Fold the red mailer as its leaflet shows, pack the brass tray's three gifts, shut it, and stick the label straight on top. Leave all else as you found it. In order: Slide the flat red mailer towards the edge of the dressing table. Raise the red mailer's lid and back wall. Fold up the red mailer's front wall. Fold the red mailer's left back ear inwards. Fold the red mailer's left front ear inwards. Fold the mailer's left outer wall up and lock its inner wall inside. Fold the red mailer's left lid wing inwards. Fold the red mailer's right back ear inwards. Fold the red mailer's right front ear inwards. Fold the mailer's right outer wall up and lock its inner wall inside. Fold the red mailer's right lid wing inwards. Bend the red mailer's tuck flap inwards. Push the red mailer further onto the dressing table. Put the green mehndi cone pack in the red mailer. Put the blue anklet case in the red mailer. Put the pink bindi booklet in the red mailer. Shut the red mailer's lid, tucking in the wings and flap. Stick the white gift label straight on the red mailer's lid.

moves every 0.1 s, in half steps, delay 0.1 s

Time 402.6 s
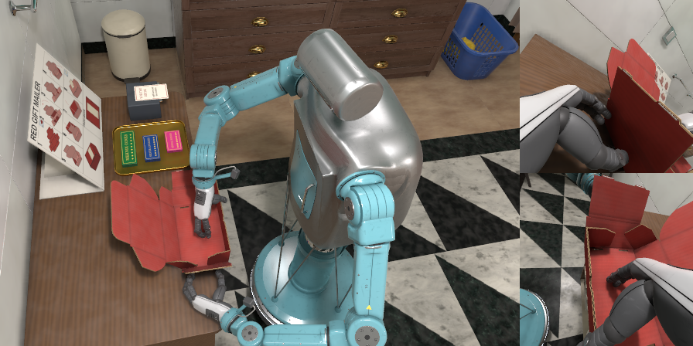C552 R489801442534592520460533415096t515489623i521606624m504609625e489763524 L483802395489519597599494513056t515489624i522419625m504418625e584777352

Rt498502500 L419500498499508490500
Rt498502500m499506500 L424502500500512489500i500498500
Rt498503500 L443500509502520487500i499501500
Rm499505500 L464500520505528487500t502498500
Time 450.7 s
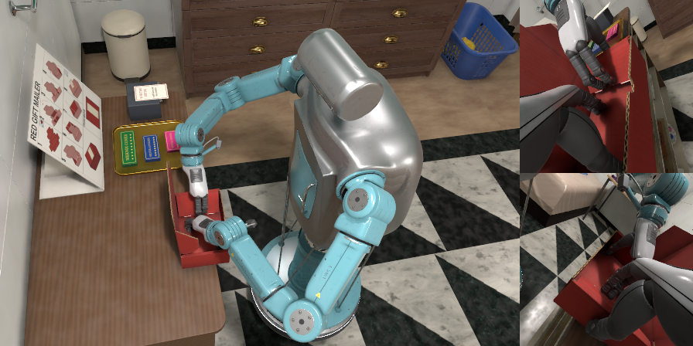C552 R477801455500600500519500402047t515516624i521578626m504578626e497768542 L483808426498600501572503431096t516510622i522394624m504393625e546767353

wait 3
Ri500499499
Rt500502500 Lm500500502
Rt500506500i500495499m500498500
R496504501t500507500
R491506503t500507500 Lm500500501
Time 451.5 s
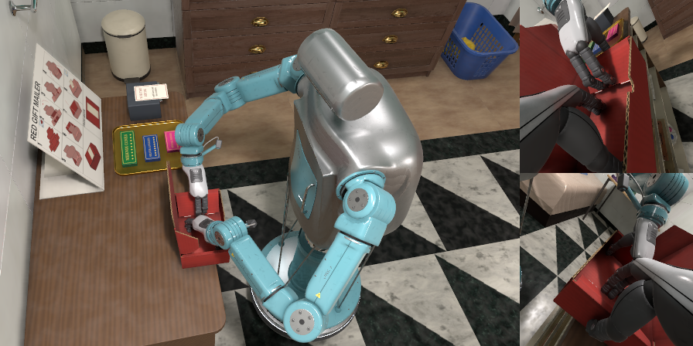C552 R477802455500600500519500402046t515516624i521577625m504578625e497768542 L483808426497600502572503431096t516510622i522394624m504394626e547767353

R491506503t500508500i500495500m500497500
R494504503500502500500t500508499i499494500m500496500
R496502504t500509499i499493500
R496502504t500511498i499493499m500496499 Lm499500500
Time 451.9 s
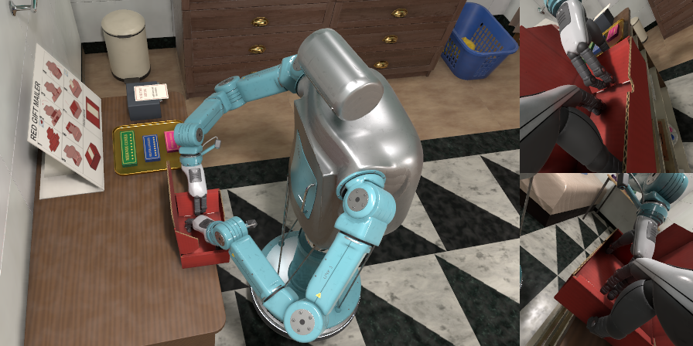C552 R476802456500600500518500402040t516520624i521574625m504575625e497768543 L483808426497600502572503431096t516510622i522394624m504394626e547767353

R497502506t499511498i500492499m500495499
R497502506t499512498i500491498
R497502506t499512497i500491498m500496499 Lm500500501
R496502504t500512497i500491498m500496499 Lm500500501
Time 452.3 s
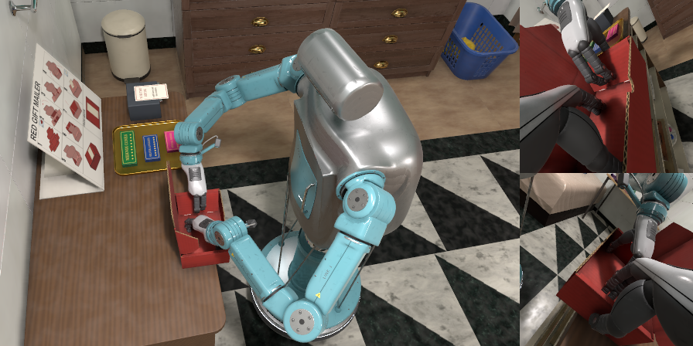C552 R476802457500600500518500402030t516526623i521569625m504570624e497768544 L483808426497600501572503431096t516510622i522394624m504394625e547767353

Rt500513497i500491498m500496500
R497500500t500513497i500491498m500497500 Lm501500500
Rt500514497i500492498m500497500
Rt500515496i499491498m500496499
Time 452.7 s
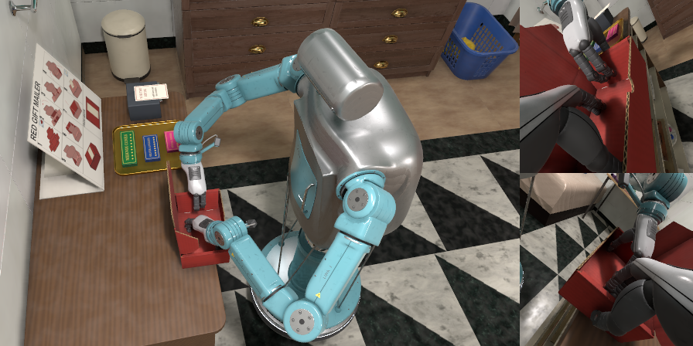C552 R476802458500600500518500402021t516530623i521564624m504566624e497768545 L483808426497600501572503431096t516510622i522394624m504394625e547767353

Rt500516495i499490497m500496499 Lm500500501
Rt500518494i499489497m500495499
Rt500519494i500488497
Rt500521493i500487496
Rt500522492i500487496m500494498
Rt500523492i499486496
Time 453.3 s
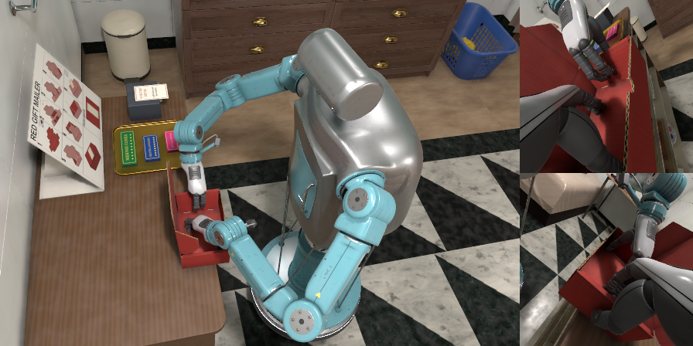C552 R476802458500600500518500402019t516530623i521563625m504564624e497768545 L483808426498600501572503431096t516510622i522394624m504394625e546767353

Rt500524491i499486495
R497500500t501525491i499486495m501494498
R497500503497500500500t501527490i499485495
R497496503489500497500
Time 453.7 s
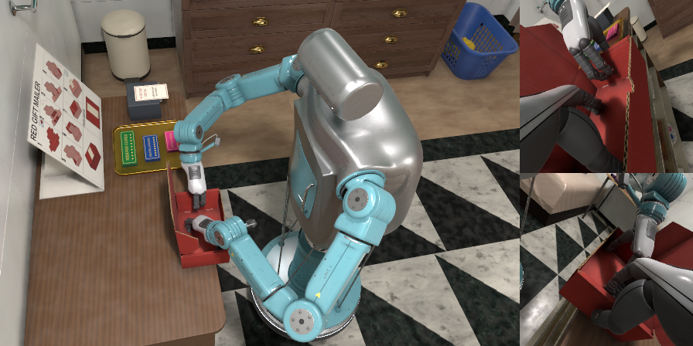C552 R476802458500600500518500402017t516531623i521562625m504563624e497768545 L483808426498600501572503431096t516510622i522394624m504393625e546767353

R496492504480500496500t501527489i500484494m500493497
R496490504475500496500i500482493m500492496
R497488506473500495500t502529487i499479492m500489496 Lm500500502
R497488506473500495500t502530487
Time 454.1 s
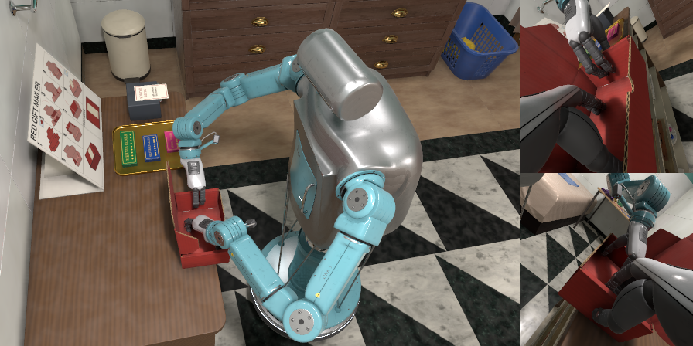C552 R475802459503599485518485403014t516533623i521561625m504562624e501769549 L483808426497600501572503431096t516510622i522394624m504394625e546767353

R498490504479500498500t502530486i499481492m500490496
R499492501t503530486i500483493 Lm501500501
R499494499503498500500t504531485i500484493m501493497
R500496494518498502500i499483492m501492497
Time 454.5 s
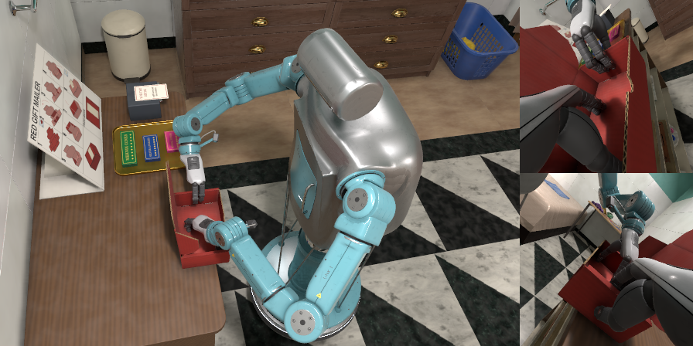C552 R475801460504597474517474405004t515537622i521556624m504557623e505771553 L483807426496600502572504431096t517510622i522394624m504394626e547767352

R500498492530500505500t503531485i499482492m501491497
R500498492530500505500t503531484
R499498493524500505500
R500500494523500504500
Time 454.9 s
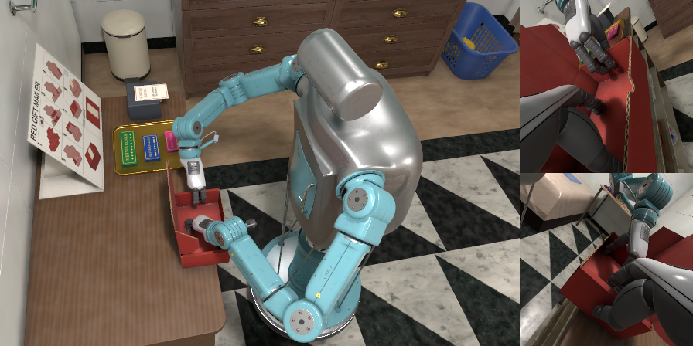C552 R475802460501600493518493402004t517537623i526555624m505556623e500769549 L483808426497600502572503431096t517510622i522394624m505394625e547767353

R502502496523500504500t502533483i494485493
R503504494528498504500
R502506496531498504500
R500506497521500502500
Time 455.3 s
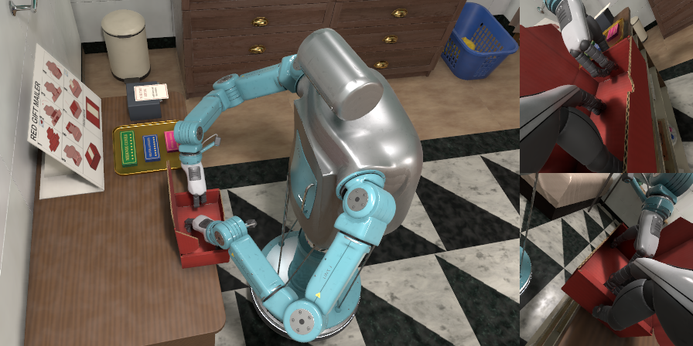C552 R475802459498599511518511402004t517537623i524555624m505555623e495766543 L483808426497600501572503431096t516510622i522394624m505394625e547767353

hold
Lm500501501
hold
hold
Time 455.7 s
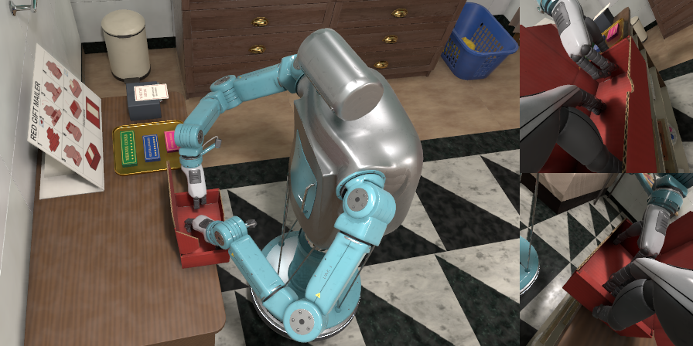C552 R475802459497599516518516403004t516536623i524555624m505555623e493765540 L483808426497600501572503431096t516510622i522394624m504393625e547767353

hold
Lm499501500
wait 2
Rt503534482m499494497 Lm500501501
hold
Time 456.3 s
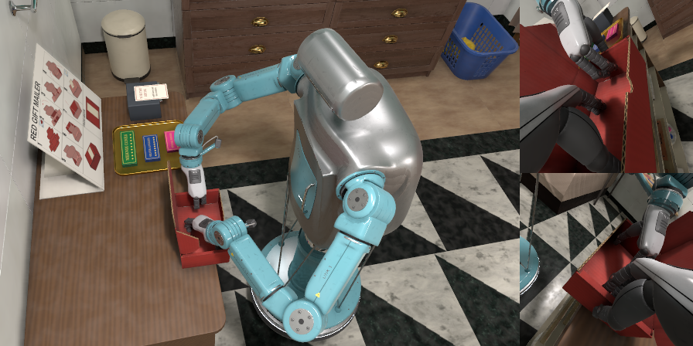C552 R475802459497599516518516403004t516536623i524555624m505555623e493765540 L483808426498600501572502431096t516510622i522394624m504393625e546767353

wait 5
Lm500501502
hold
hold
hold
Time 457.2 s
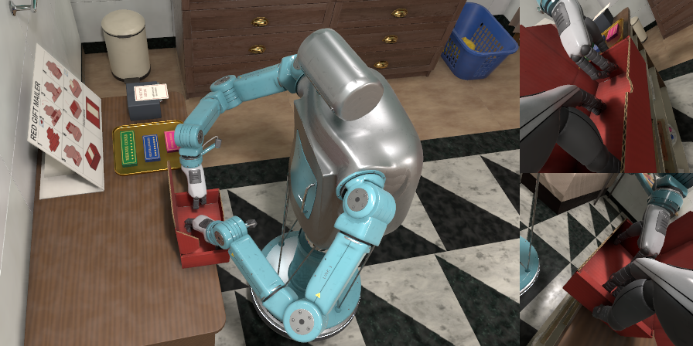C552 R475802459497599516518516403004t516537623i524555624m504555622e493765540 L483808426497600502572503431096t516510622i522394624m504393626e546767353

Lm500501501
Rt502525488i497489495m501496498
R499506501t500508498i499497499m500499500
Rt500499500i501500500m500501500
Rt500499500i501501500
Rt500499499i501502500m500502500
R499504499t500499499i500503500m500503500
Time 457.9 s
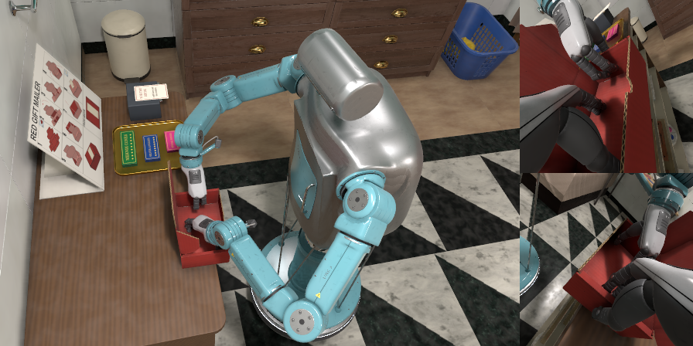C552 R475802459497599516518517403008t516534624i524556624m504556622e493765540 L483808426497600502572503431096t516510622i522394624m504393626e547767353

R499500496t500494500i500506501m500507501 Lm501501500
R499498496t500493501i499508501m500508502
R499492496t499495501i498505501m500505502
R499474499t499499501 Lm500502501
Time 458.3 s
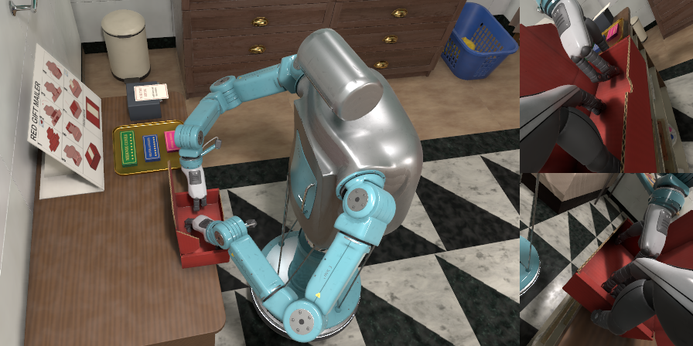C552 R476802459497599517518517403019t516529624i524562625m504563623e493765539 L483808426498600501572503431096t516510622i522394624m504393625e546767353

R499454499501500501500i498501500m500500501
R497446500t500501500
R497448506503500500500
R495456521506500500500
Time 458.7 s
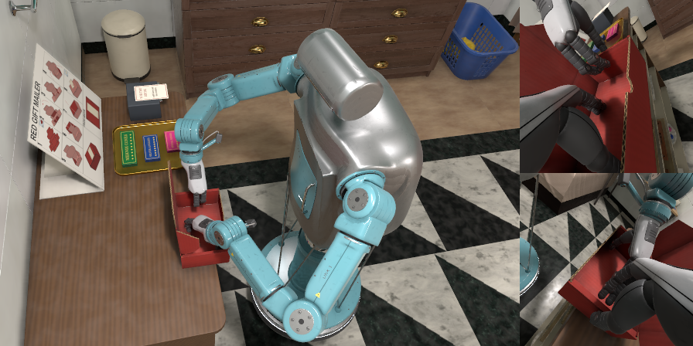C552 R476794459496598517518518403022t515528625i521565625m504565625e491762538 L483808426498600501572502431096t516510622i522394624m504393625e546767353

R492470532506500500500
R493496522
R495516507
R497522500
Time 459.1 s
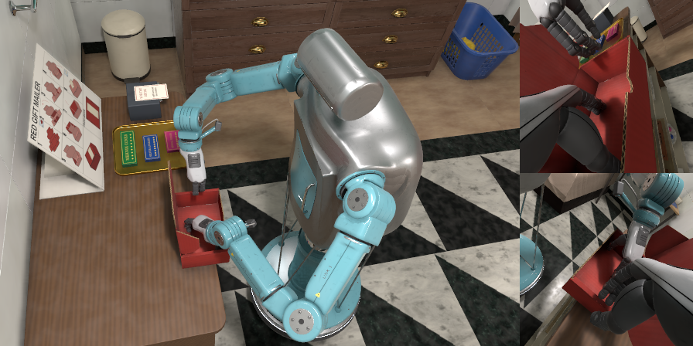C552 R475788464496598520518520404022t515528624i521565625m504565625e489758541 L483808426498600501572502431096t516510622i522394624m504393625e546767353

R497518500
R499518501i500501501m500501500 Lm500502502
R499522501i500503502
R497528503m500503501
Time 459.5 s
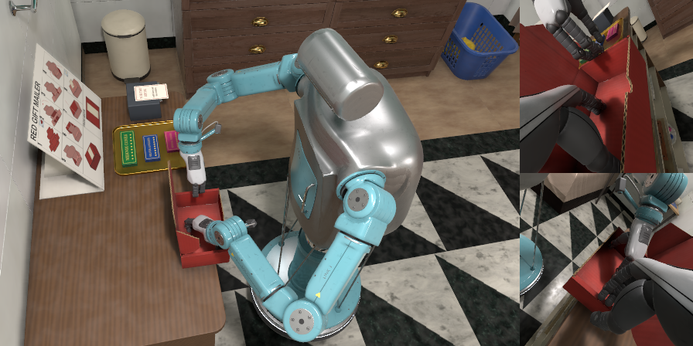C552 R475790463496598519518520404020t515528624i521562624m504563624e490759541 L483808426498600501572502431096t516510622i522394624m504393625e546767353

R498530504i500507502m500504502 Lm500503501
R497530506i501509503m500505503
R497528506i501511503m500507503
R497526506i501513504m500508504
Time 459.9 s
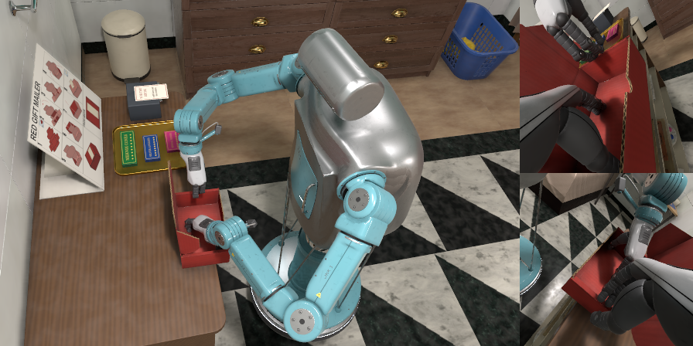C552 R475790462496598518518519403017t515528624i521558623m504561623e490760541 L483808426497600501572503431096t516510622i522394624m504393625e546767353

R497524506i501514504m500509504
Ri501516504m500510504 Lm501503501
Ri500517504m500510504
R498526504i500517504m500510504
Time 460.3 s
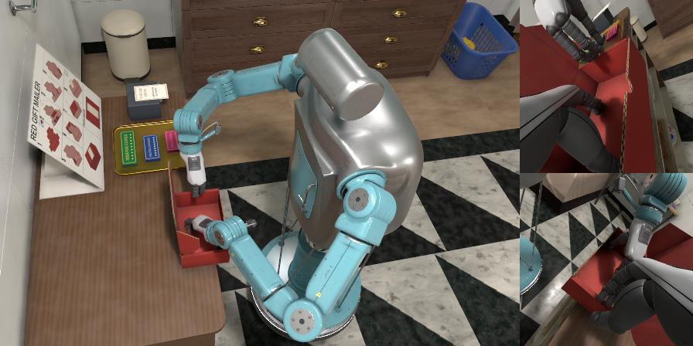C552 R475790462496598518518519403018t515528624i521560624m504562624e490760541 L483808426497600501572503431096t516510622i522394624m504393625e546767353

Ri500518504m500510504
Ri500519504m500511504
Ri500520504
Ri500521503
Ri500522503m499511504
Rm499511504 Lm501504501
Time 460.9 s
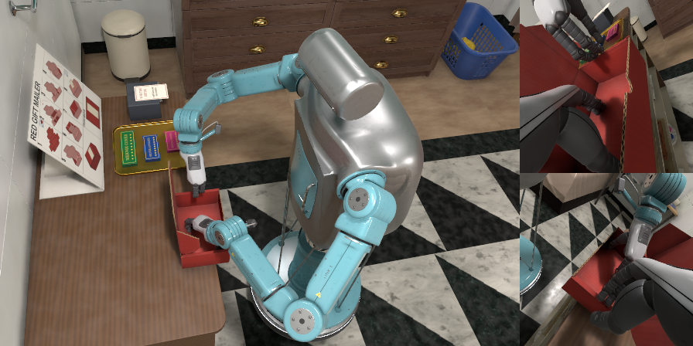C552 R475790463496598518518519403019t515528624i521561625m504564625e490760541 L483808426497600501572503431096t516510622i522394624m504393625e546767353

Ri500523503m499512504
Ri501524503
hold
Ri501525503
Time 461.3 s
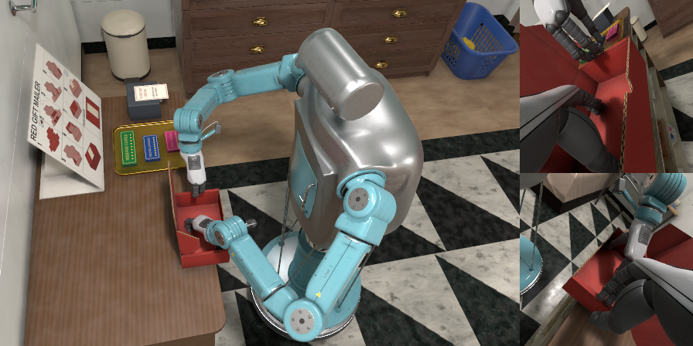C552 R475790463496598518518519403020t515528624i521562625m504565625e490760541 L483808426497600501572503431096t516510622i522394624m504393625e546767353

Ri501526503
Ri501526502m500512504
Ri501527502
Ri501527502
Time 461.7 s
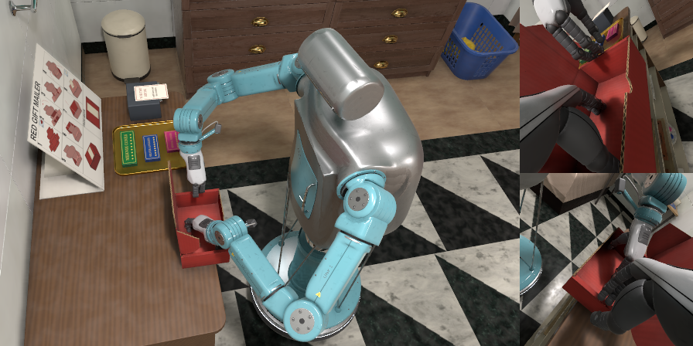C552 R475790463496598519518519403021t515528624i521563625m504565625e490759541 L483808426497600501572503431096t516510622i522394624m504393625e546767353

Ri501527502m499512504
hold
Lm502504502
Ri501526502
Ri501526502
hold
Ri501527502
Lm501504501
Rm498511504
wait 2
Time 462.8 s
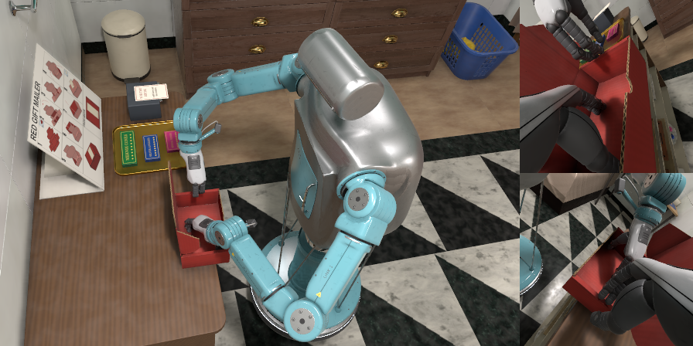C552 R475790463496598518518519403023t515528624i521565625m504566625e490759541 L483808426497600501573503431096t516510622i522394624m504393625e546767353

hold
Ri501515501
Ri499483499
Ri499478499m499516506
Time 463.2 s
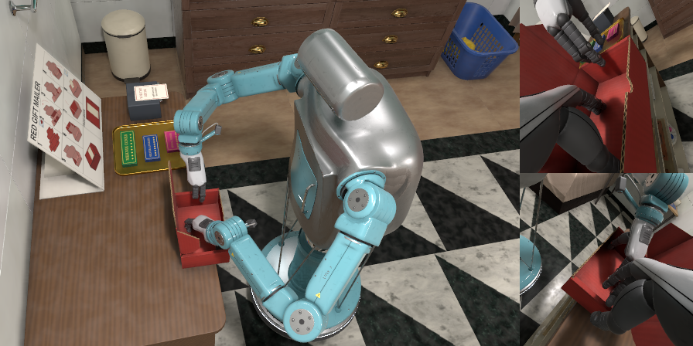C552 R475791462495598518518519403032t515528624i522587627m504562623e490760540 L483808426497600501573503431096t516510622i522394624m504393625e546767353

Ri499483498
Rm500517507
Ri500497499m500518507
hold
Ri500498500m499519507
Rm499520508 Lm500505501
Rm499521508
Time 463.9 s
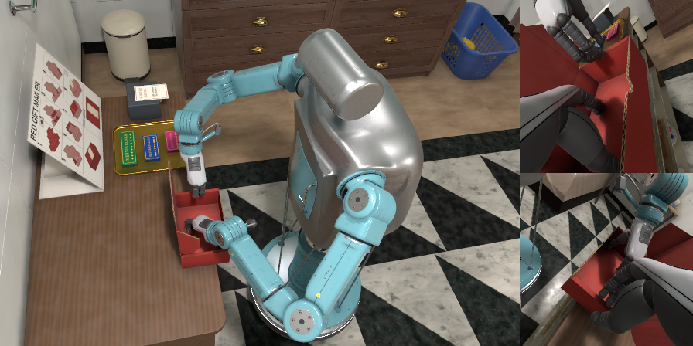C552 R475790462495598518518519403021t515528624i521566626m504563623e490760541 L483808426497600501572503431096t516510622i522394624m504393625e546767353

hold
Ri500498499m499522507
hold
Rm499523507
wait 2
Rm499524507
hold
Ri501499500
Ri501499501m499524507
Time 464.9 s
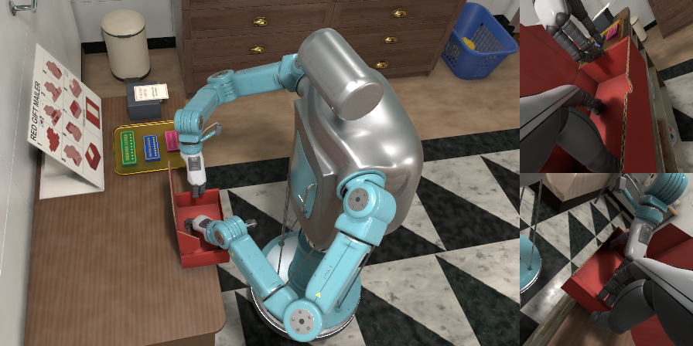C552 R475790462495598518518519403021t515528624i521565625m504564624e490760541 L483808426498600501572503431096t516510622i522394624m504393625e546767353

Lm501505502
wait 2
Ri500499500m498524507
R498524504t500502500i500497499m499512505
R498504504t500505500i499498499m500500502
R498480504503500497500t500505500m500497501
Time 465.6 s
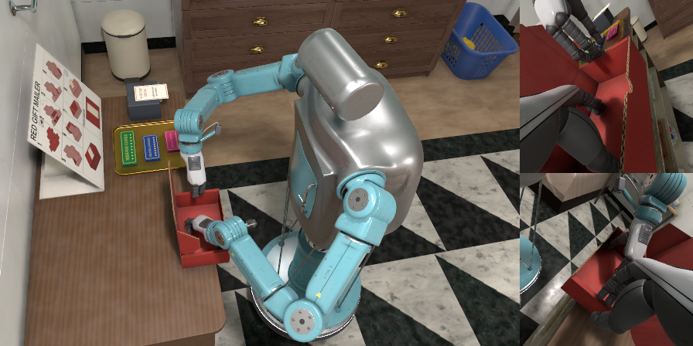C552 R475790462495598518518519403021t515529624i522565626m504564625e490760541 L483808426497600501572503431096t516510622i522394624m504394625e546767353

R493474510489502497500t500505500i500499500m500495500 Lm501505501
R486480521473506498500t500504500i500501500m500493499
R485492528466508496500t500504500i500501500m500494499
R483492526463508496500t500504500m500494500
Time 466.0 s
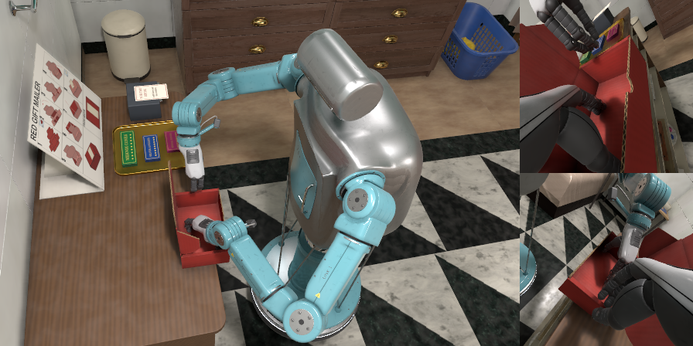C552 R473786465497599510516510402012t515535624i521564625m504559626e491759545 L483808426497600501572503431096t517510622i522394624m505394625e546767353

R483492526463508496500t500504500m500495500
R482492528462508497500t500504500m500495500
R482494530462508497500t500504500
R482494533463508496500t500502499i500498500m500499499
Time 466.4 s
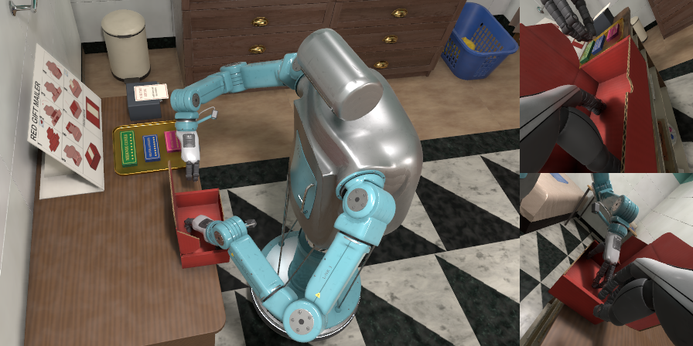C552 R470784469500598482510482402004t516539624i521564625m504552625e501763558 L483808426497600501572503431096t517511622i522394624m505394625e546767353

R483494532463508496500t501513495i500490498m500495498 Lm500504502
R479496530463508496500t502524488i499482494m501491495
R458498528475506496500t504531482i499479490m501488493
R433500519485504498500t502521489i499486494m500493496 Lm500504501
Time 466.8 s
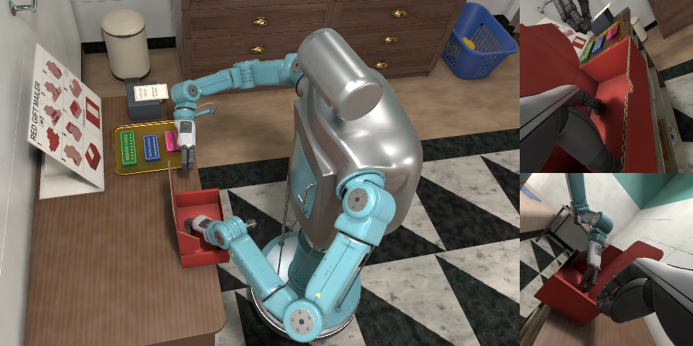C552 R466782475501590456504456410000t516548621i521558624m505548624e511766566 L483808426497600502572503431096t517510622i522394624m504394625e546767353

R415500497t501512494i500491497m500497499
R415502476t499489504i501504502m500506504
R449502451t499491503i501500502m500505503
R494502438t498492503e477500467
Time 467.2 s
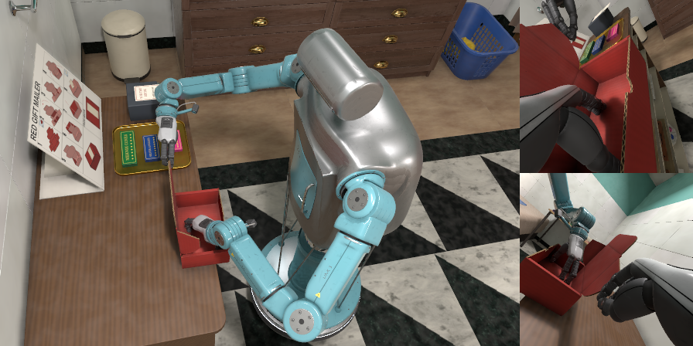C552 R450781475501586449502449414000t516550621i522559625m504546623e504767558 L483808426497600501572503431096t516511622i522394624m504394625e546767353

R528502457i500495500
R550502486i499493500
R559502499i499493499
R560502497t500509496i499491496m500497498
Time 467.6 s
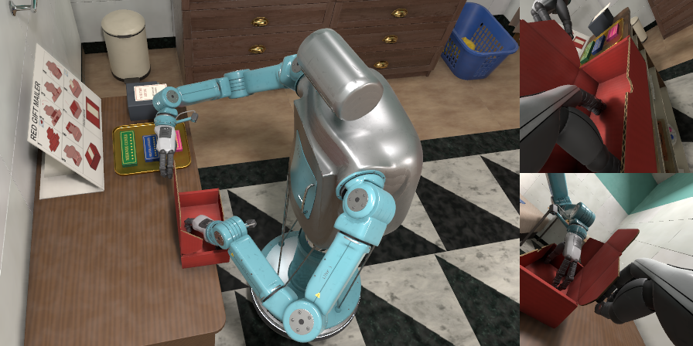C552 R454781467501587450502450413000t515542624i522556627m504550625e503768556 L483808426497600501572503431096t517511622i522394624m504394625e546767353

R554502485t502523489i499484492m501492496 Lt502496501
R549500471t501519491i499488494m501494497
R540500455t501509496i499495498m500497499 Lm498503501
R529502446t499500499i499501500m499501500
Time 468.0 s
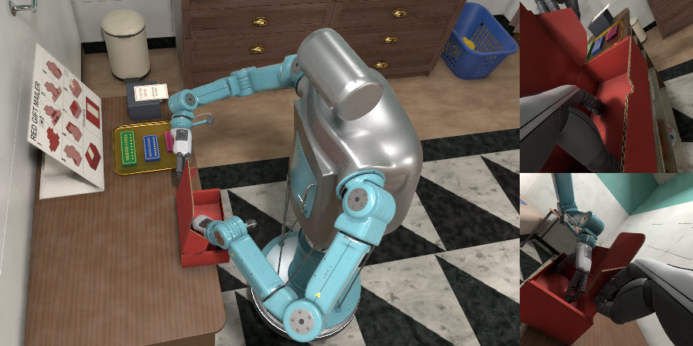C552 R466781464500587450501450413000t515545622i522551625m505548624e508770560 L483808426497600502572503431096t516511622i522394624m505394625e547767353

R515502440t499498500i500501500m499502501
R507502434
R503502451m500504501 Lm502497502
R501502480 Lm502497502
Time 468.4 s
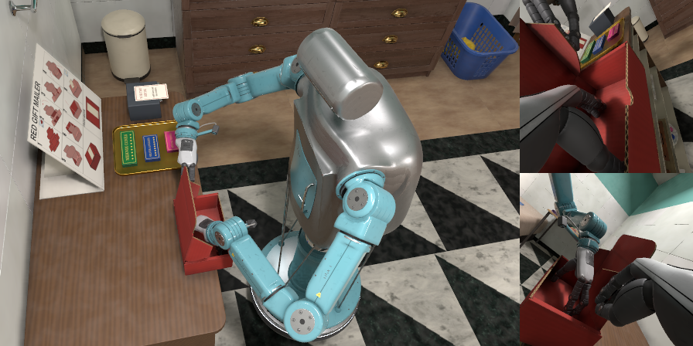C552 R469781453500586449501449414000t515542623i522553625m504547624e506772553 L483808426497600501573503431096t517511622i522394624m502398625e547767353

R502502523 Lm503496501
R505502555 Lm503496501
R509502571t499501500 Lt500497500m503495500
R511502571i500499500 Lm504494500
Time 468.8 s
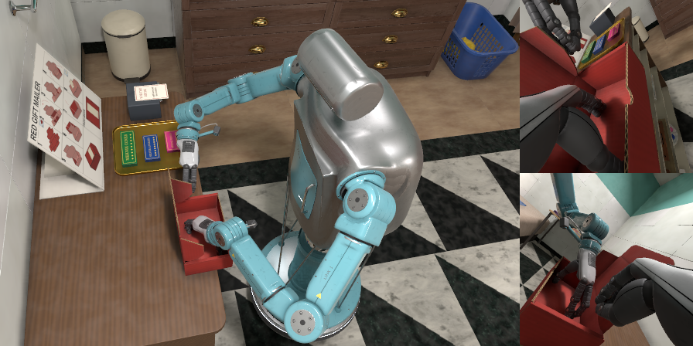C552 R471781456500587450502450414000t515542623i522553625m504549625e508772556 L483808426497600502573503432096t518510622i522394624m503397626e547767352

R530502556
R550502536i499498500 Lt500497501m503495500
R539502516i499498499m500499500
R513500505t499501500
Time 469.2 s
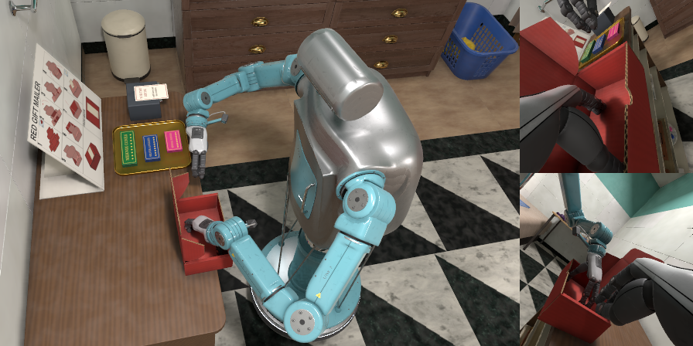C552 R477781468500587450502450413000t515543623i522553626m504550625e516769568 L483808426497600501573503432096t517510622i522394624m505392625e547767353

Ri500498499
R497502500 Lm500500501
Lm500502501
hold
Lm499503501
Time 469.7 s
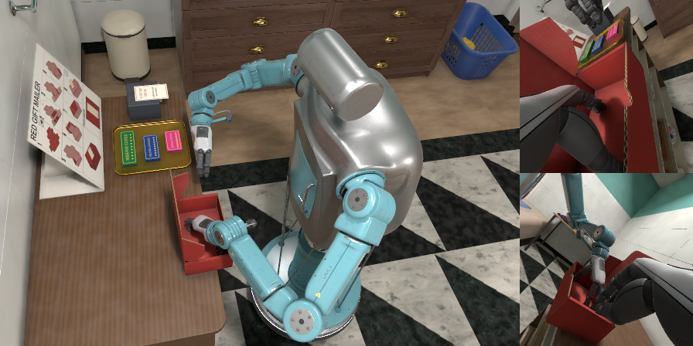C552 R479781469501587450502450413000t514543623i521553625m504549625e517768569 L483808426498600501573502431096t516511622i522394624m505390625e546767353

Lm499504501
hold
Rt499502500 Lm499505501
Lm499506501
hold
Lm499507502
Rt499501499
Lm499508502
Lm499509502
hold
Lm499510502
hold
Lm499511503
hold
Lm500512503
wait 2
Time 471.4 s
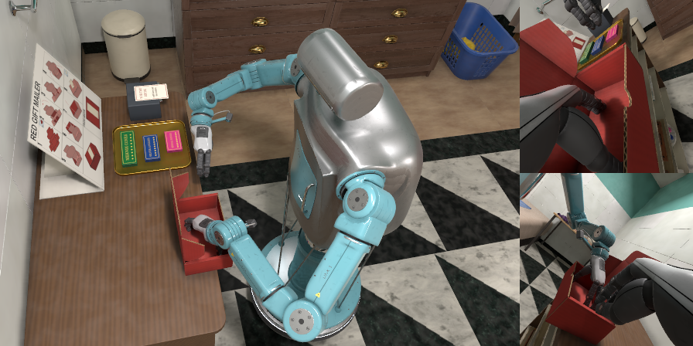C552 R479781469501587450502450413000t514543623i521553625m504549625e517768569 L483808427497600502572503431096t516512622i522394624m504392625e546767353

Lm499513502
hold
hold
Lm500514502
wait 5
Lm499509501
R499490493504500499500 Lm499507501
R497456476517498501500 Lm499505501
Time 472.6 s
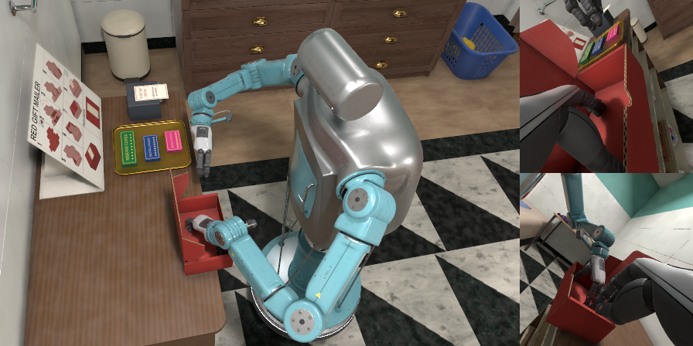C552 R479781469501587450501450413000t514543623i521553625m504549625e517768569 L483808427497600502572504431096t516512622i522394624m504399625e547767353

R494424459528496501500 Lm499504502
R493410452534494501500 Lm499503502
R495410450535494500500 Lm499502502
R493410452535496500500 Lm499501502
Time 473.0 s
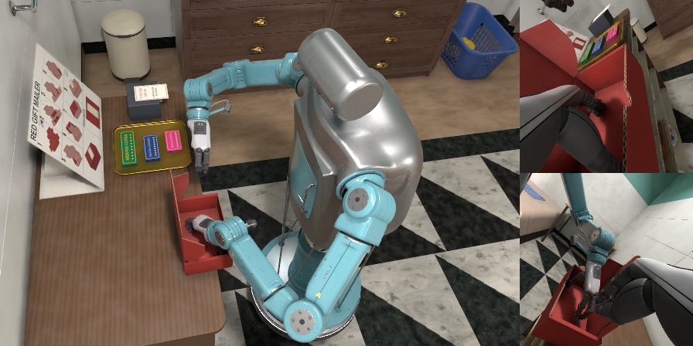C552 R479765461501595469505469405000t514543623i521553625m504549625e501762560 L483808426497600502572504431096t516511622i522394624m504398625e547767353

R489414450528496501500 Lm499500502
R472426447517498501500 Lt502496501m499499501
R457438445 Lm499498501
R451442444 Lm499498501
